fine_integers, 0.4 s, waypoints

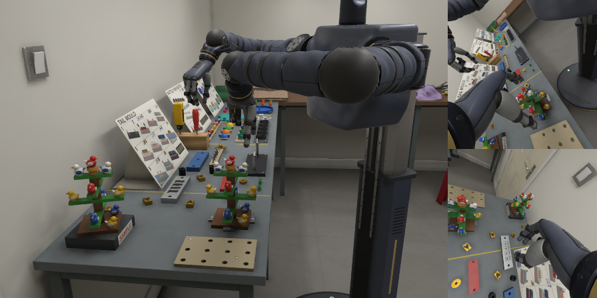R 419 -300 1131, 0 0 -100, 88 47 0, 25, tips 15 27 125, 24 67 125, 6 67 125, -10 40 66, -22 39 59. L 369 27 1086, 0 0 -100, 44 90 0, 96, tips 15 11 123, 24 -105 124, 7 -105 125, -10 -40 66, -22 -39 59. Base. Camera 717 947 1374, -28 -91 -31, -95 30 -3
41921,-29974,113145,-16196,-26891,34,2540,1470,2660,12454,2385,6681,12520,591,6720,12491,-990,3987,6570,-2159,3858,5902,36888,2717,108588,7029,30579,11,9600,1483,1083,12334,2394,-10509,12413,666,-10502,12525,-988,-4012,6575,-2173,-3917,5934,0,0,0

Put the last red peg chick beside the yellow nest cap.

41949,-30019,113145,-16198,-26889,35,2536,1482,2729,12454,2386,6603,12509,587,6660,12491,-992,3991,6587,-2137,3859,5903,34910,7870,112050,7074,30645,67,9600,1483,1213,12300,2389,-10612,12379,661,-10597,12510,-991,-3984,6575,-2152,-3933,5938,-14,-4,0
